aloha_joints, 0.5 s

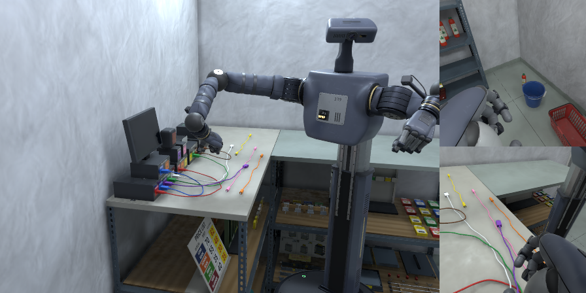R joints 103 44 -124 82 -63 111 61, 434 -376 149, -16 -48 -87, -95 31 0, 18, tips 17 24 106, 17 70 108, 7 44 74, -10 40 66, -21 39 59. L joints 120 107 -96 133 -91 68 -121, 400 359 309, 17 -47 -86, -94 -34 0, 15, tips 17 -26 106, 17 -68 108, 7 -44 74, -10 -40 66, -21 -39 60. Torso joints 767. Base. Camera 1485 765 636, -67 -68 -29, -71 70 0
[2.097, 1.865, -1.668, 2.320, -1.592, 1.186, -2.116, 0.16, 0.017, -0.026, 0.106, 0.017, -0.068, 0.108, 0.007, -0.044, 0.074, -0.010, -0.040, 0.066, -0.021, -0.039, 0.060, 1.790, 0.765, -2.170, 1.432, -1.103, 1.935, 1.061, 0.19, 0.017, 0.024, 0.106, 0.017, 0.070, 0.108, 0.007, 0.044, 0.074, -0.010, 0.040, 0.066, -0.021, 0.039, 0.059, 0.767, 0.000, 0.000, 0.000]

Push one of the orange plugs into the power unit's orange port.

[2.097, 1.865, -1.668, 2.321, -1.593, 1.186, -2.115, 0.16, 0.017, -0.026, 0.106, 0.017, -0.068, 0.108, 0.007, -0.044, 0.074, -0.010, -0.040, 0.065, -0.021, -0.039, 0.060, 1.828, 1.011, -2.177, 1.606, -0.978, 1.851, 1.374, 0.14, 0.017, 0.025, 0.106, 0.017, 0.064, 0.107, 0.007, 0.044, 0.073, -0.010, 0.040, 0.065, -0.021, 0.039, 0.059, 0.767, 0.000, 0.000, 0.000]
